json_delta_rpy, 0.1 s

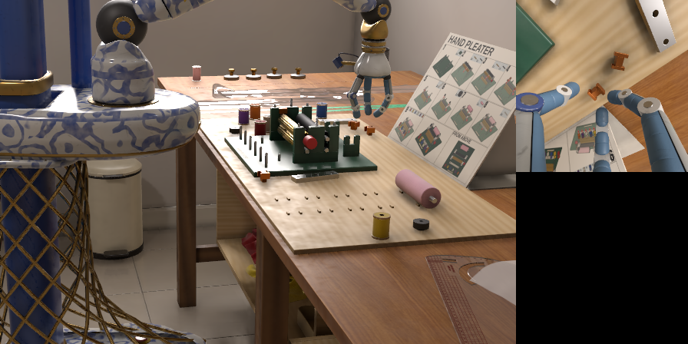R 647 187 868, 0 0 -100, 83 57 0, 34, tips 0 -42 147, 15 9 147, -15 8 146. Base. Camera 325 -1908 1338, 2 96 -29, 100 -2 2

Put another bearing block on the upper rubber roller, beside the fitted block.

{"arm": {"position": {"x": -0.7, "y": 0.1, "z": -0.6}, "rotation": {"roll": 0.0, "pitch": 0.0, "yaw": 9.6}}}
